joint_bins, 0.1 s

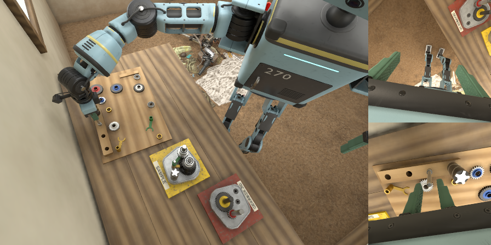R joints 112 72 -115 56 -76 71 22, 439 -686 888, 0 0 -100, -66 -75 0, 29. L joints 119 40 -66 113 110 -114 79, 394 177 1181, 0 0 -100, 0 -100 0, 110. Torso joints 460. Base. Camera 724 -252 1624, -47 -9 -88, -34 93 9

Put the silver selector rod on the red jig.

123 126 128 125 131 124 126 67 128 128 128 128 128 128 128 255 128 128 128 128
